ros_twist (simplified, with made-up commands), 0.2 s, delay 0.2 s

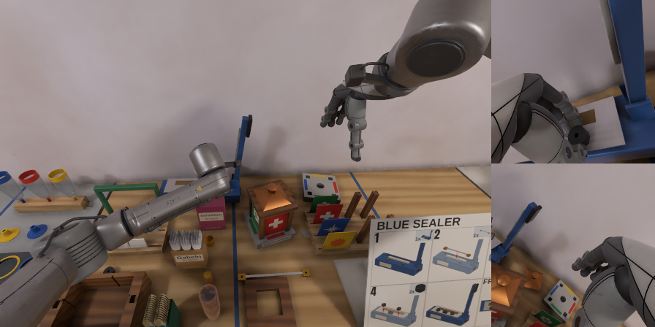R 509 -238 410, 0 0 -100, 100 0 0, 104, tips 9 -10 133, 25 112 135, 7 113 135, -11 113 131. L 716 58 84, -1 -1 -100, -97 -26 1, 18, tips 16 -34 133, 25 -70 135, 7 -67 135, -11 -45 62. Base. Head -6 40. Camera 140 -9 669, 76 -7 -65, -10 -100 0

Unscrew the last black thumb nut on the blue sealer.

right_twist: {linear: {x: 0.001, y: 0.002, z: 0.000}, angular: {x: 0.00, y: 0.00, z: 0.00}}
right_gripper: {position: 0.104}
right_thumb: {thumb_x: 0.000, thumb_y: 0.000, thumb_z: 0.000}
right_index: {index_x: 0.000, index_y: 0.000, index_z: 0.000}
right_middle: {middle_x: 0.000, middle_y: 0.000, middle_z: 0.000}
right_ring: {ring_x: 0.000, ring_y: 0.000, ring_z: 0.000}
left_twist: {linear: {x: 0.000, y: 0.003, z: 0.000}, angular: {x: 0.01, y: 0.02, z: 0.30}}
left_gripper: {position: 0.019}
left_thumb: {thumb_x: 0.000, thumb_y: 0.011, thumb_z: 0.006}
left_index: {index_x: -0.001, index_y: -0.010, index_z: 0.000}
left_middle: {middle_x: 0.000, middle_y: -0.011, middle_z: 0.001}
left_ring: {ring_x: 0.000, ring_y: 0.000, ring_z: 0.000}
cmd_vel: {linear: {x: 0.000, y: 0.000}, angular: {z: 0.00}}
head: {pan: 0.00, tilt: 0.00}
